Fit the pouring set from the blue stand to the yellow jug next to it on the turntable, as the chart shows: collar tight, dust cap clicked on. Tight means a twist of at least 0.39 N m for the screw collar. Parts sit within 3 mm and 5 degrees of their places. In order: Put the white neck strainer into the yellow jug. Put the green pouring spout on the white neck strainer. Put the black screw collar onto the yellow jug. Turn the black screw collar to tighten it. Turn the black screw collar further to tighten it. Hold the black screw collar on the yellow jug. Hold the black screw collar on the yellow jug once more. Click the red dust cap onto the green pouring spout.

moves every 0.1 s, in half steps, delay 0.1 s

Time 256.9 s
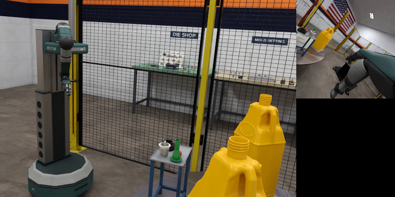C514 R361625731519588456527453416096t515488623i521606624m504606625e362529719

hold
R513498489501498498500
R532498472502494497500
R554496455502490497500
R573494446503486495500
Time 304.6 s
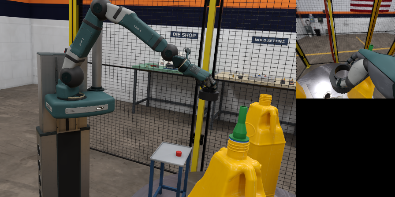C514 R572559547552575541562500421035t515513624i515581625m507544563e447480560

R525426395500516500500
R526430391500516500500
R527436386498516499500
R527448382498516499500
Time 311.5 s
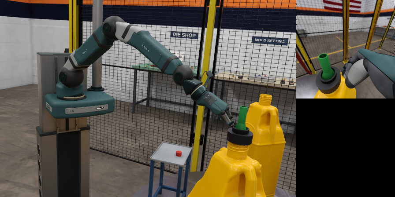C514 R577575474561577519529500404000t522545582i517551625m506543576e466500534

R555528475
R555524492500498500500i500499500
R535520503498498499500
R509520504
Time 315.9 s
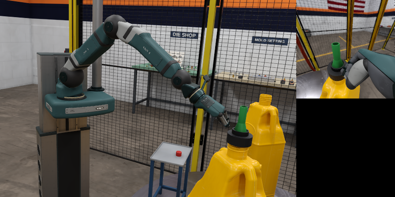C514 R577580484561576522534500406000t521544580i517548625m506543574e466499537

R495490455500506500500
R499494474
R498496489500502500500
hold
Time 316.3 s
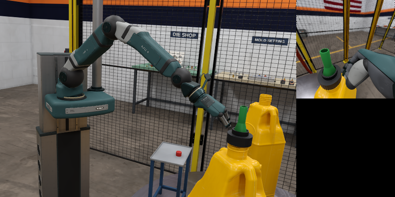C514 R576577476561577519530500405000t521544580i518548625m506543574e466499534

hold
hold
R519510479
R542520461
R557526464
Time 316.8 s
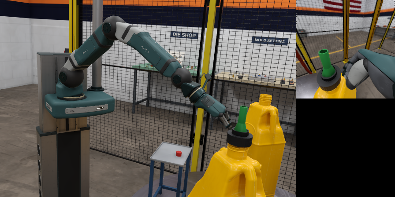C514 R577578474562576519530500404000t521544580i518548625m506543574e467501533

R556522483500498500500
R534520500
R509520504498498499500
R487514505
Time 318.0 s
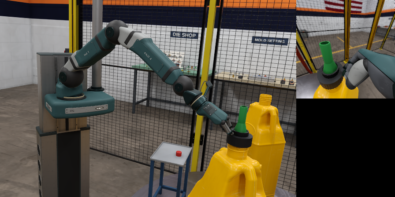C514 R579584476562576519531499405000t521544580i517550625m506543574e469504533

R508512540500494503500
R517510539502494501500
R520508534502494501500
R515498523
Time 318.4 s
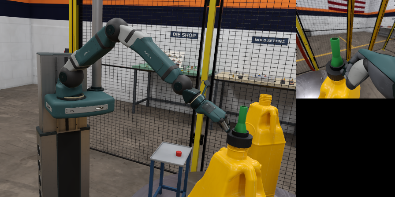C514 R579585484561576522535499406000t521544580i518545624m506543574e469502536

R501486508i499502501
R482480480500504500500i499502501
R469482451500510500500
R486490429500510500500i500501500
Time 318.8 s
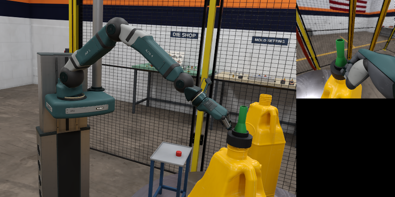C514 R581583487560577523536499407000t521544580i517547624m506543574e468501537

R518498422500508500500
R549508441
R560514467
R541518487
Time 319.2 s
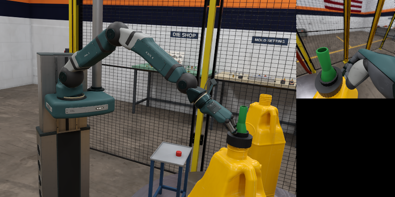C514 R581582473561577519530500405000t521544580i517548624m506543574e471507531

R511520498500500500500
R485514504
R471510509i499503501
R467510516
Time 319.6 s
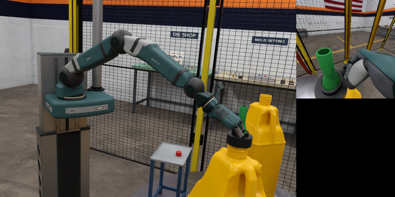C514 R587585470561577520531500405000t521544580i517548624m506543574e474512529

R468510521
R472512526
R478512531502498501500
R485512536500496503500
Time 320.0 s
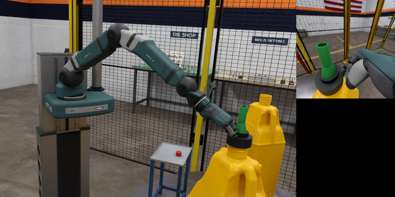C514 R581585474562576519531499405000t521544580i517550625m506543574e470506532

R492512539500496503500
R502514543502494501500
R510514544502494501500
R518512540500494503500i500499500
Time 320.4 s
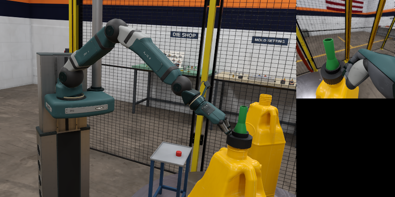C514 R578585480561576521533499406000t521544580i517550625m506543574e469503534

R523510533500494503500i500500499
R517498524i500499500
R505486511
R483476490500502500500
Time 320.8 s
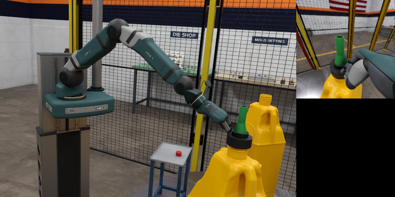C514 R581586487560577523536500407000t521544580i518546623m506543574e470502537

R465474470500506500500i500501500
R469478454500508500500
R484484447500508500500
R496490458500506500500i500502501
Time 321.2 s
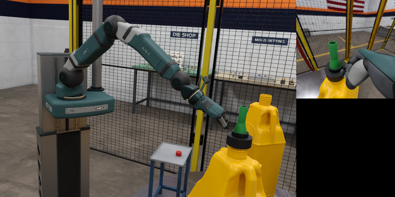C514 R577581483560577521534500406000t521544580i518546624m506543574e466499536

R499494477i500502501
R500496490500502500500
hold
hold
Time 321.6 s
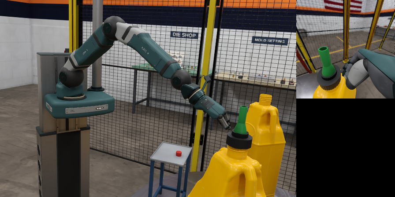C514 R576579476561577519530500405000t521544580i518547624m506543574e466500534

hold
Ri500501500
Rt499501508i498509503
Rt498493527i497528504
Rt496470542i497542503
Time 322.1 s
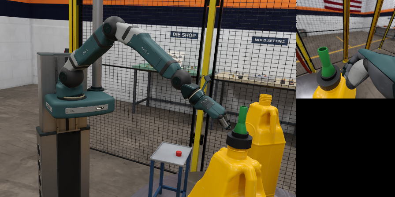C514 R576579475561577519530500405000t521544584i517550625m506543574e466500534

Rt495446534i499549498
Rt496451517
Rt498471502i500523495
Rt500490498
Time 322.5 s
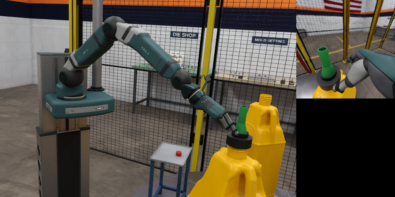C514 R576579475561577519530500405056t516499625i515597626m506543574e466500534

Rt500496499
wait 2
Rt500499500
Rt500504501i500498501
R504500501499498502500t500517502i500489502
R512500504498494506500t500516501
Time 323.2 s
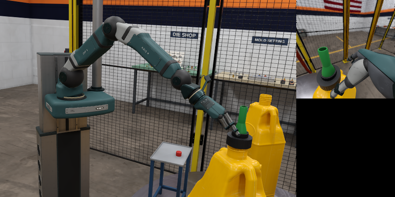C514 R576579475561577519530500405072t515488623i515606624m506543574e466500534

R521500508496490509500t500512500i500486500
R527500510495486514500t500501500i500496500m500500499
R533500509494484515500t500501500i500501500m500500499
R536500511494484515500i500498500m500501500
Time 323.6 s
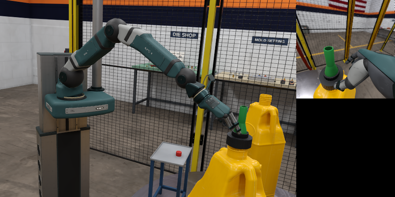C514 R580579477554581521536499407048t515504624i515590625m506544574e469503533

R534504511495486514500m500500501
R529508508495488511500
R521512508497490508500
R517514507498494503500
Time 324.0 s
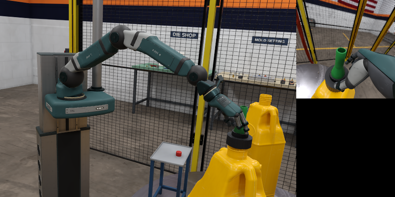C514 R586580479543587523546500411047t515504624i515589625m506544575e474510533

R511514505t500501500
R507512505500498500500
R503510502
hold
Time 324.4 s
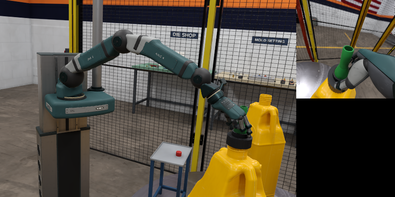C514 R589583480541588523549500413046t515505624i515588625m506544575e476513532

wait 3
Rt500502500i500498500
Rt500504500i500495500
Rt500504500i500495500
R500502500t500504500i500495500
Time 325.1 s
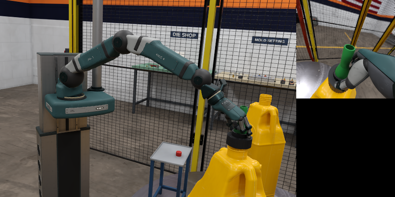C514 R589584480541588523549500413043t515507624i515586625m506544575e476513532

Rt500504500i500495500
Rt500504500i500495500
Rt499500500i500499500
Rt501510499i501489499m500500498
Rt501521498i502479497m500500497
Rt502528495i503472494m500500497
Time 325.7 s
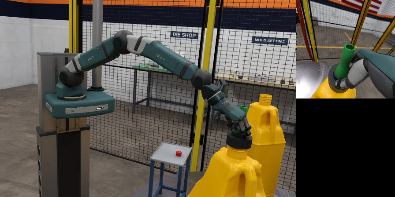C514 R589584480541588523549500413036t515511624i515580625m506544574e477513532

Rm500500497
Rt502529494i503471493m500500497
R500500500m500500497
Rm500500497
Rm500500497
hold
Rm500500497
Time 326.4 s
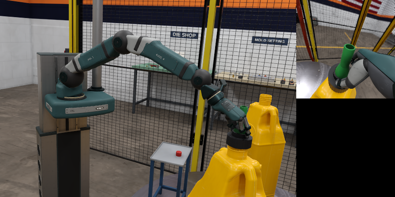C514 R589584480541588523549500413034t515512624i515579625m506544567e477513532

hold
Rm500500497
hold
hold
Rm500501499
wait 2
R497502500503506492500
R494504498506512487500
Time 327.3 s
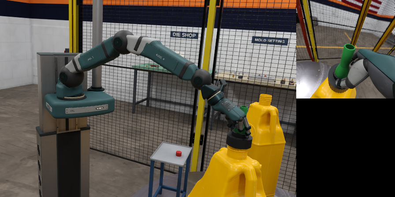C514 R589584480541588523549500413035t515512624i515579625m506545563e477513532

R492506497508518481500
R492508497512520476500
R491510496512522469500
R489512495513522465500
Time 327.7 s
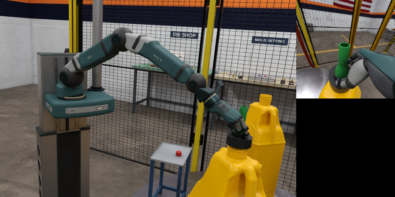C514 R589585480555580523539500408034t515513624i516580625m506545563e475510533

R489512495512522462500
R490512493511518464500
R490512493510516465500
R490512493508512469500
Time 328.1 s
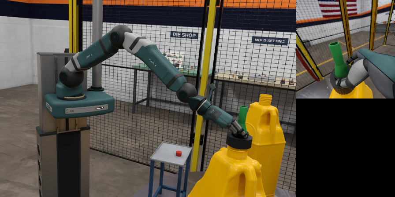C514 R588585480574564520526500404034t515513624i516579625m506545563e474509533

R491510491506510475500
R491510491504506483500t504528495
R493508490501504491500
hold
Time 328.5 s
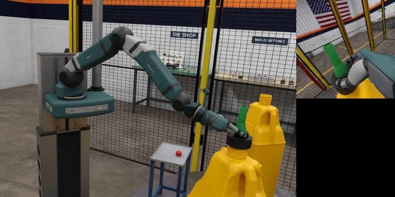C514 R588585480587545517519500402034t514513624i516580625m506545563e474510533

R494506491501502498500
hold
hold
R499504492499498509500t502514499i500485498
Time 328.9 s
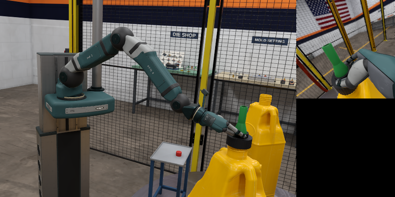C514 R588585480588544517519500402034t515513624i516579625m506545563e475510533

R500500493496496519500t500499500i500499500
R502498497497494522500t500498500i500502500
R504496498495494521500t500496500i500504500
R504494501493490527500t500492500i500508500m500499503
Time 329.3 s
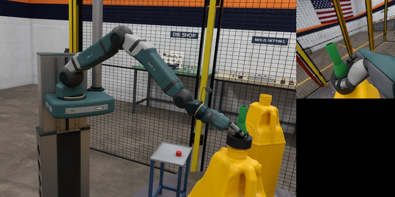C514 R588585481582555519522500403038t515511624i516582625m506545563e474509533

R506492499491486533500i499509500m500499506
R504492498489482536500t500496500i499504500
R504494498487480535500m500500506
R504494498489480534500t500501500m500500506
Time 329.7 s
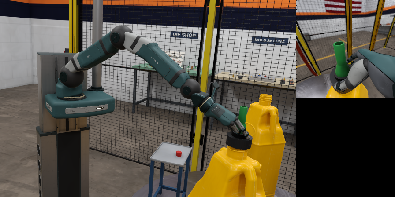C514 R589585481564574522533500406048t515504624i515590626m506544568e474509534

R504494501489480529500i500499500
R504496501488480524500m500500503
R503498500490484517500
R503498500495490511500
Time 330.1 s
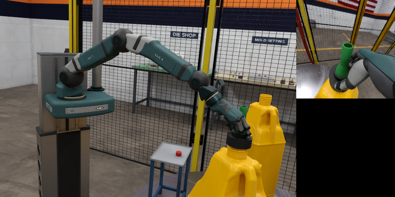C514 R589584481545587523547500412046t515505624i515589626m506543574e476512533

hold
R500500500
hold
hold
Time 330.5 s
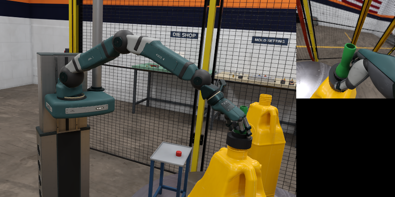C514 R589585481541588523549500413046t515505624i515589626m506543574e476513532

hold
R500498500t500505500i500496500
R501496498
R501498498t500505500i500496500
R500502500t500504500i500496500
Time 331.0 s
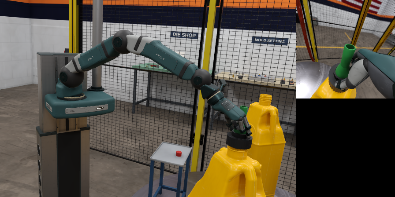C514 R589584480541588523549500413041t515509624i515585626m506543574e476513532

Rt500504500i500496500
Rt500504500i500496500
Ri500500499
Rt501508499i501491499m500500499
Rt502518498i502480498m500500497
Rt502527495i503472495
Rm500500497
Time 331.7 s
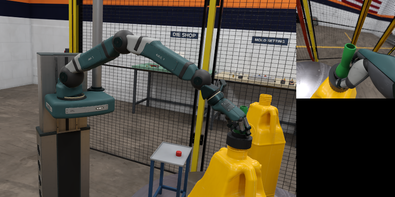C514 R589585481541588523549500413034t515513624i515581625m506544572e477513532

Rt502529494i503471494m500500497
Rm500500497
Rm500500497
Rm500500497
hold
Rm500500497
R497500498502506494500
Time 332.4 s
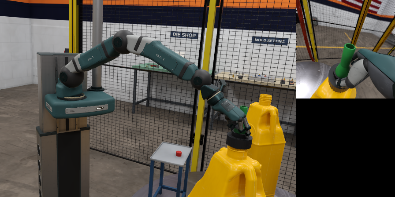C514 R589585480541588523549500413033t515513624i516580625m506544566e476513532

R495502494506512487500
R490504493509518480500m500501498
R489508492511522474500
R487510491512522469500
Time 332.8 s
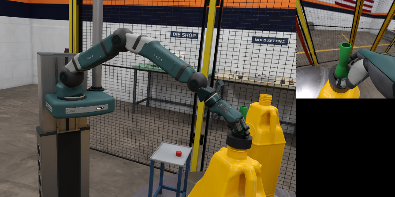C514 R589585480553582523540500409034t514513624i517580626m506544564e475511533

R485512490513522465500
R486512488512522462500
R485512487511520464500t505528495
R486512485510516465500
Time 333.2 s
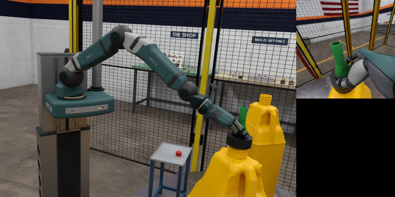C514 R588585481574564520527500404033t513515624i518581626m506545563e474509534

R486512485506514467500t506527495
R486510485504510473500
R487510484504508481500
Rt507527495
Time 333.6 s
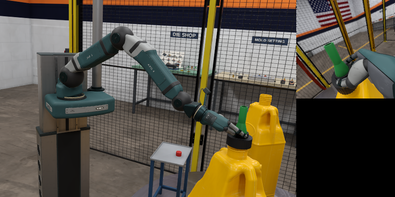C514 R588585481587546517520500402033t513514624i518581626m506545563e474510533

hold
hold
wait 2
R492502487499500509500t504514499i500485498
R497500490497496518500t499500500i500499500
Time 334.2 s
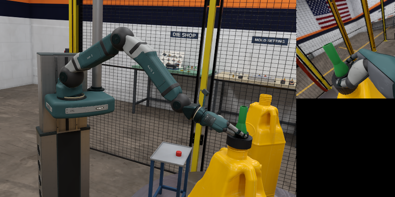C514 R588585481588544517519500402033t514514624i518581626m506545563e475510533

R499496494496496519500t500498500i500502500
R500492497497496518500t500496500i500504500
R488482496497498510500t500490500i499507500m500499503
R471470496t501491500i498507499m500500506
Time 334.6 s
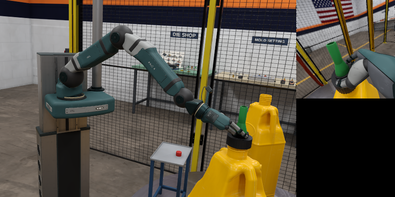C514 R588585481582554519523500403036t514513624i518584626m506545563e474509534

R447464509499502502500t501495500i498504499m500500506
R430462529499500504500i499499499m500500506
R421476557498496506500i499498500m500500505
R421496584499492509500m500499505
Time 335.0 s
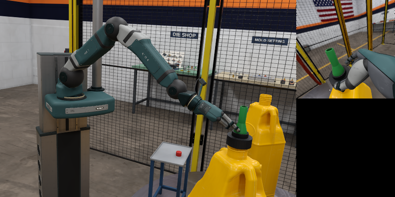C514 R578578483579558518523500403047t515505624i516590625m506544569e466499537

R433520602499488509500
R449538611498484506500
R463552611498482506500
R472562612498482506500
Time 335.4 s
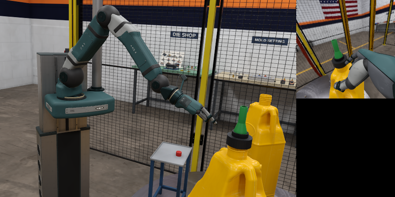C514 R563581503575562523530499405046t515505624i515588625m506543574e458489545

R481568614498480506500
R485570612498480506500
R487572611499480504500
R489574610499478504500
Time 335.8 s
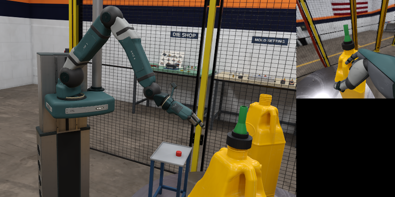C514 R558595525568566532543499410046t515505624i515588625m506543574e461490550

R491574609498478506500
R491574609498478503500
R490574608498478503500
R491574606497476505500
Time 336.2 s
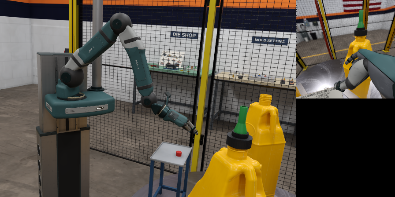C514 R555611548561568541557499418046t515505624i515588625m506543574e471497556

R493574607497476505500
R493574607498476503500
R494574606498476503500
R494574606498476503500
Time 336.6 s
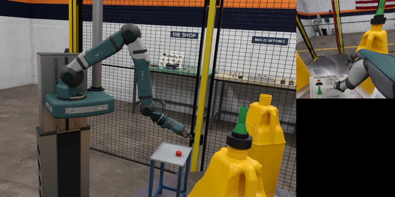C514 R553627570550571549570499429046t515505624i515588625m506543574e481507564

R495576607498476503500
R496576605498476503500
R499578605498478503500
R502580602498478503500
